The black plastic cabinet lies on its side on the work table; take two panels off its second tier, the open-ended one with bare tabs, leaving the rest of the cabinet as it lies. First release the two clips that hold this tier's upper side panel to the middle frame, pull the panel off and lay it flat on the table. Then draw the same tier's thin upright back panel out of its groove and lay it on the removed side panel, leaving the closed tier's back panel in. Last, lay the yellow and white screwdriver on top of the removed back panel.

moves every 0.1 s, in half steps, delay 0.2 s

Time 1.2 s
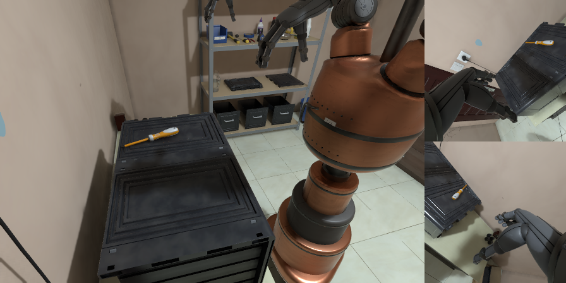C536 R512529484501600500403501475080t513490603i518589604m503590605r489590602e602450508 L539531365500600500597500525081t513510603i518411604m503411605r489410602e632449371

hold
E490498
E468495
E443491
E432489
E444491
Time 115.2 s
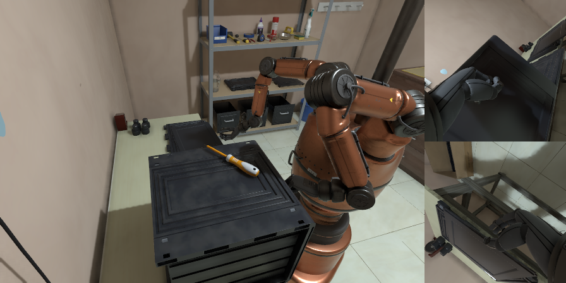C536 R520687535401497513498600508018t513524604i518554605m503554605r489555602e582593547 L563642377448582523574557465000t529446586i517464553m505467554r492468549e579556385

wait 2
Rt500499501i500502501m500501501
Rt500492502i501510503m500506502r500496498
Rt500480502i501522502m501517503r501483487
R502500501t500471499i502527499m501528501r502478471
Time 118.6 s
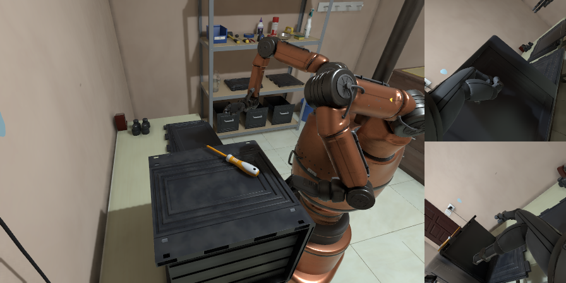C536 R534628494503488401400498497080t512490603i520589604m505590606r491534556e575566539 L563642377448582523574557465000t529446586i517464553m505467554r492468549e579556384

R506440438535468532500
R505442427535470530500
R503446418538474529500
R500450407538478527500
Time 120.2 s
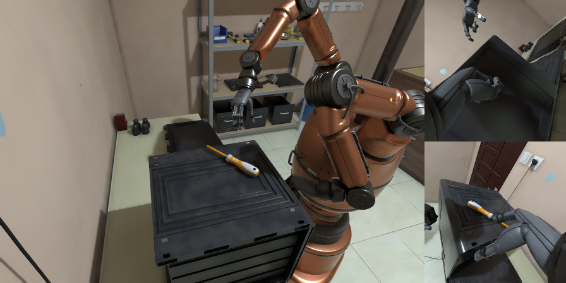C536 R531597408517594469437486424072t512498606i520581606m505585606r491534555e585516488 L563642377448582523574557465000t529446586i517464553m505467554r492468549e579556385

R466508394540502529500t500500499i500498499m500496499e541532335
R471506414533502523500t500502500i500496500m500495500
R479506437525502517500i500496500m500495500
R487504462515502512500t500503500i500496500
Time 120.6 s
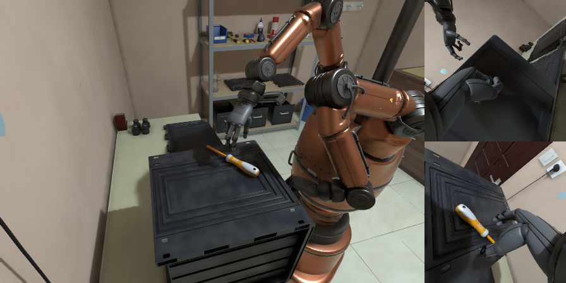C536 R523598385496600499438497421066t513499605i520578605m505579605r491534555e591519454 L563642377448582523574557465000t529446586i517464553m505467554r492468549e579556385

R494504484509500506500t500503500
hold
R501500502500500500500i500499500m500498500
Rt500511500i500494500m500493499r500500498
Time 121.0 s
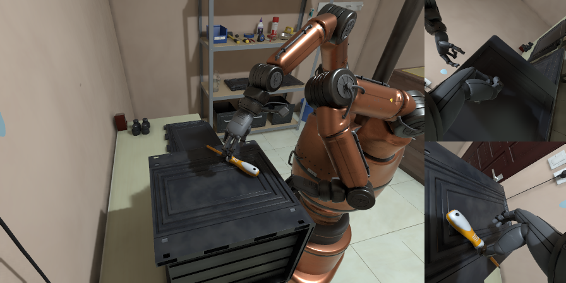C536 R520599378489599509438501422058t513503605i520574605m505574605r491534556e595526438 L563642377448582523574557465000t529446586i517464553m505467554r492468549e579556385

Rt500501500i500501500m501500500r501500500
R500508500t500505500i500498500m500498500
R499524504t500496499i500503500m500504500r500500501
R499538504500502500500t500499500i500499500m500499500
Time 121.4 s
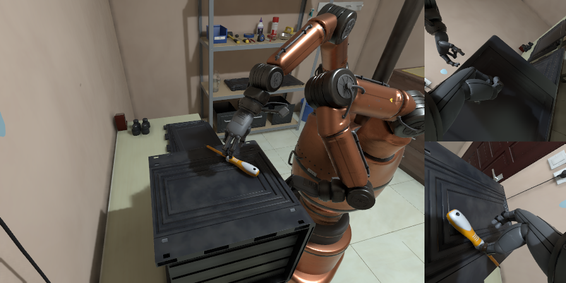C536 R520599379489599509438500422050t513508605i520571605m506571605r492534555e596526438 L563642377448582523574557465000t529446586i517464553m505467554r492468549e579556385

R499540504t500503500i500496500m500496500r499500498
R499536502r499500500
R500532500i500495500m500495500r500500501
R500526500t500499500i501500500m500500501r500500501
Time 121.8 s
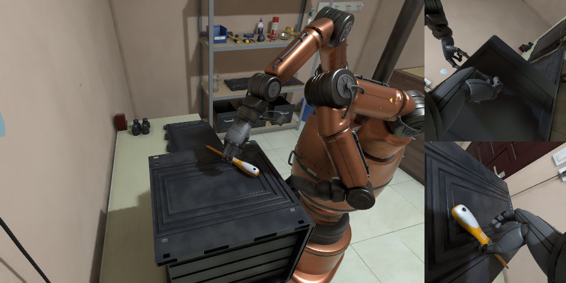C536 R520607379489599509437500422049t513508605i520570605m505569605r491534555e594528437 L563642377448582524574557465000t529446586i517464553m505467554r492468549e579556385

R502514501t500503500i500498500m500498500r501500500
Rt500502500i500499500m500499500
Ri500498500
R499498502t500502500i500496500m500496500
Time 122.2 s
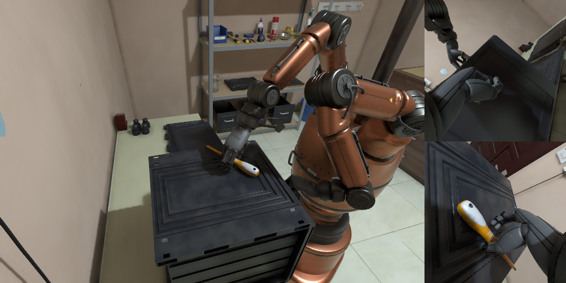C536 R520611379489599509437500422043t513511605i520567605m505567605r492534555e592529437 L563642377448582523574557465000t529446586i517464553m505467554r492468549e579556385

Rt500505500i500495500m500495500
Ri500495500m500495500
Rt500505500i500495500m500495500
Rt500505500i500495500m500495500
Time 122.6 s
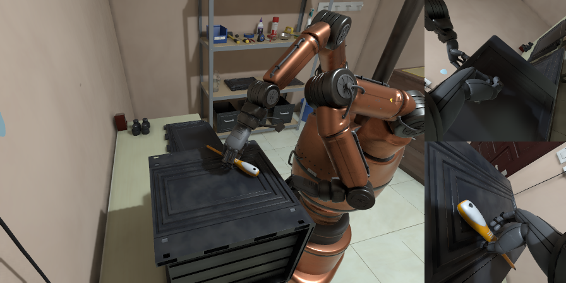C536 R520611379489599509437500422035t513514605i520563605m505563605r492534555e592529437 L563642377448582523574557465000t529446586i517464553m505467554r492468549e579556385

Rt500505500i500495500m500495500
Rt500506500i500495500m500495500
Rt500506500i500495500m500495500
Rt500506500i500494500m500495500
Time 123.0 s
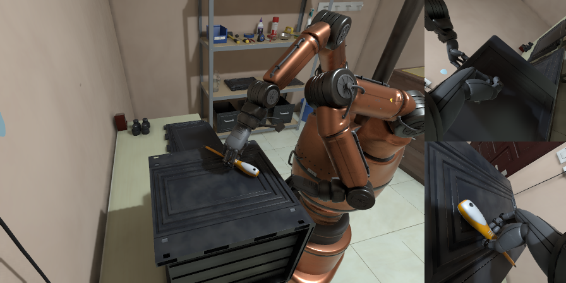C536 R520611379489599509437500422024t513520605i520557605m505557605r492534555e592529437 L563642377448582523574557465000t529446586i517464553m505467554r492468549e579556385

Rt500502500i500494500m500497500
Ri500496500m500500499
Rt500508498i499498499m500497499
Rt500511498m500497499r500500498
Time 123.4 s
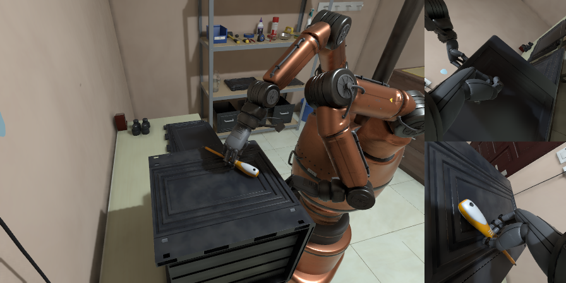C536 R520611379489599509437500422017t513522606i520552606m505553606r492534555e592529437 L563642377448582523574557465000t529446586i517464553m505467554r492468549e579556385

Rt500511497i499498499m500496499
Rt501509498i500496499r500500497
Rm500495498
Rr500500498
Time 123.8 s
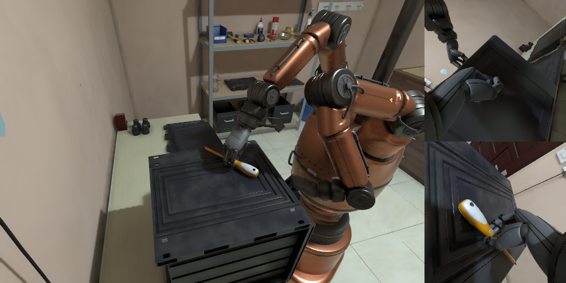C536 R520611379489599509437500422016t513524605i520553606m506554606r492534553e592529437 L563642377448582523574557465000t529446586i517464553m505467554r492468549e579556385

hold
Rr500501498
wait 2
Rt501510497i499495498m499495498
R500496500t501515496i498493498m499492498r499501499
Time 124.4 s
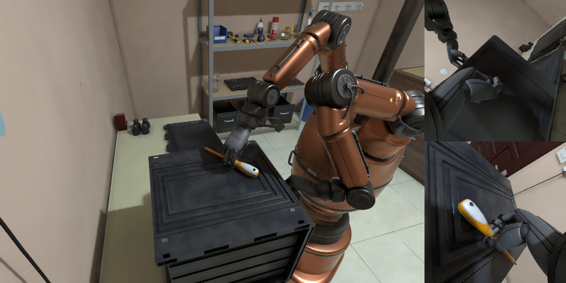C536 R520611379489599509437500422016t513524605i521552606m506554606r492535550e592529437 L563642377448582523574557465000t529446586i517464553m505467554r492468549e579556385

R500478500t502517495i498492497m499491497r499501498
R500458500
R501446502r500501498
R502442509
R500448525500504500500
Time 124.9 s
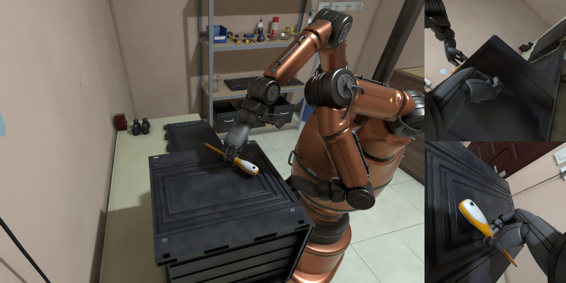C536 R519607379489599509437500422015t513524605i520552605m505553606r491536548e593528438 L563642377448582524574557465000t529446586i517464553m505467554r492468549e579556385

R497462543500508500500 L498500499
R495478567500512500500 L490498499
R491488591500514500500 L480496499
R491494603500516500500 L473496499
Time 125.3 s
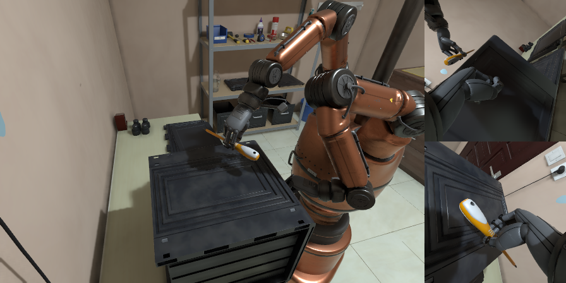C536 R519597384489599509435500424015t514524605i520552605m505553606r491536547e596523442 L563642377448582524574557465000t529446586i517464553m505467554r492468549e579556385

R491494605500518500500t500517495 L473496499
R492494601500518500500 L470498494
R492494601500516500500e509476544 L468498489
R487498602501516498500 L462498488
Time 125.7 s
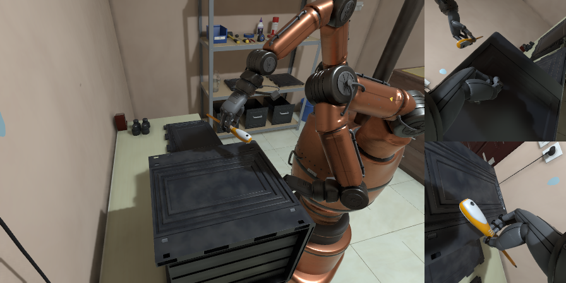C536 R518595405490599510426500432015t513524605i520552605m505553606r491536547e599515452 L558642376448582524574557465000t529446586i517464553m505467554r492469549e580554386

R486502600501516498500 L459498489
R483510597500516500500 L459500489r500499501
R481516594500516500500 L462500488
R478524591500518500500 L462500488r500499502
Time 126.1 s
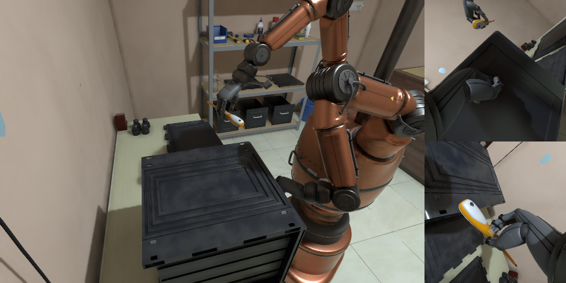C536 R516595426492599511419500442015t513524605i520552605m505553606r491536547e600511462 L551641374448582524574557465000t529446586i517464553m505467554r492469548e580553386

R475532587502516501500 L460498487e498502506
R470540583502516501500 L458498487r500499502e497506505
R466546580500516500500 L460500487r500499502
R465554578500516500500 L461500490
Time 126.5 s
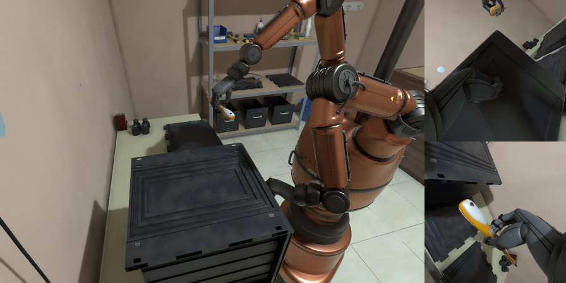C536 R512600446493599512412500452015t513524605i520552605m505553606r491536547e596510471 L543641372448582523574557465000t529446586i517464553m505467554r492469549e580553387

R464560575500516500500 L461500490
R462560573500514500500 L462500488
R462560573500514500500 L470500488
R462562573500516500500 L496498493
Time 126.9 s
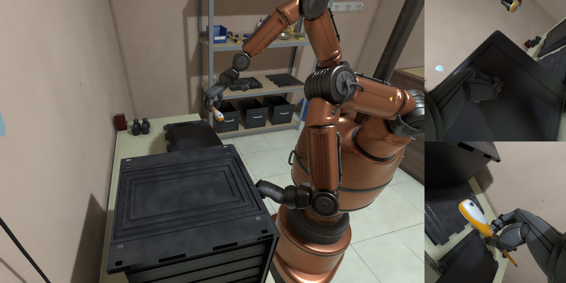C536 R504611463495599513407500463015t513524605i520552605m505553606r491536547e586515477 L535641370448582523574557465000t529446586i517464553m505467554r492468549e579555387

R462562573498516499500 L526494495
R464562573498514499500 L549494494
R466560574500514500500 L559492495r500501499
R464560573499516502500 L562492494e504496491
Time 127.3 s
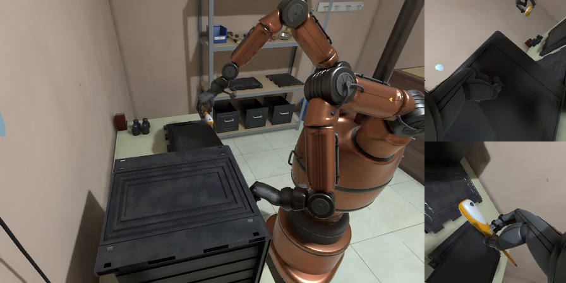C536 R496625479497599513404501474015t513524605i520552605m505553606r491536547e575524485 L534641368448582523574557465000t529446586i517464553m505467554r492468550e579554386

R464560573499516502500 L560492493e504496491
R464560573500516500500 L549494494e503500488
R464560573500514500500 L538496496
R465562571500514500500 L521498497
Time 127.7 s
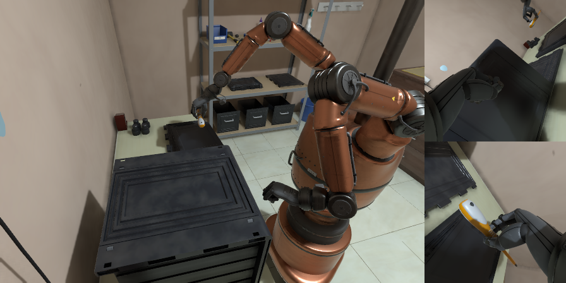C536 R488638495498599513401500485015t513524605i520552605m505553606r491536547e566536494 L547639367448582523574557465000t529446586i517464553m505467554r492469550e580553383

R468564568500514500500
R474564553499512502500
R482566539501508502500
R488568524
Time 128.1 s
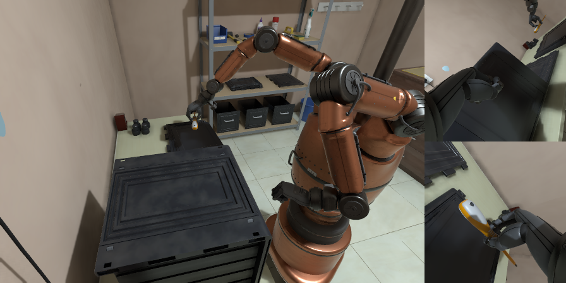C536 R481652510500599514400501496015t513524605i520552605m505553606r491536547e559551500 L552639366448582523574557465000t529446586i517464553m505467554r492469549e581553382

R494570513500502500500 L502500501
R498572506
R500568500
R501556498
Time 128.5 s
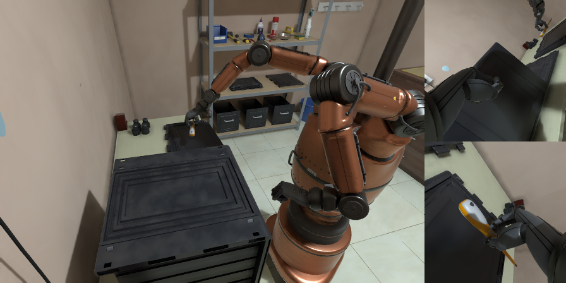C536 R478667516500599514400501500015t513524605i520552605m505553606r491536547e555565503 L552639366448582523574557465000t529446586i517464553m505467554r492469549e581553382

R500542500
R500522500
R502506501
hold
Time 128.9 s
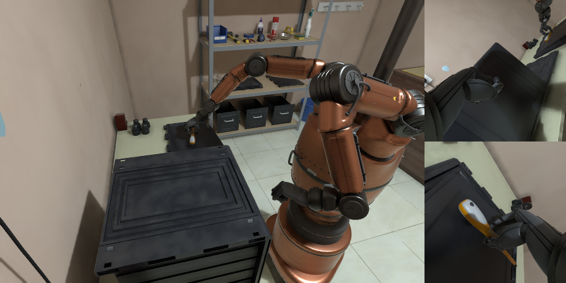C536 R478679516500599514400500500015t513524605i520552605m505553606r491536547e553577503 L552639367448582523574557465000t529446586i517464553m505467554r492469549e581553382

hold
hold
hold
R500502500
R500506500
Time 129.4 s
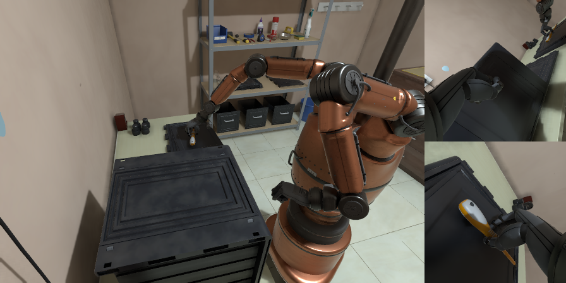C536 R478680516500599514400500500015t513524605i520552605m505553606r491536547e553578504 L552639366448582523574557465000t529446586i517464553m505467554r492469549e581553382

R500510500
R500510500
R502510501
R502510501
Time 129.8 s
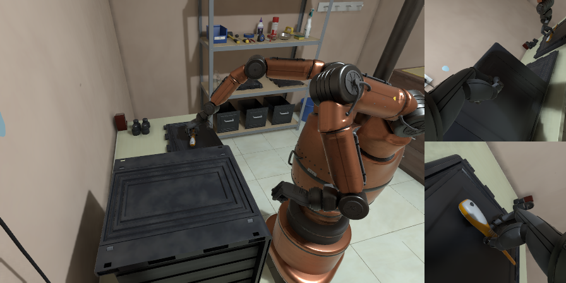C536 R478682516500599514400500500015t513524605i520552605m505553606r491536547e553579503 L552639366448582523574557465000t529446586i517464553m505467554r492469549e581553382

R500508500
hold
hold
Rt500514496i500495499m500493497
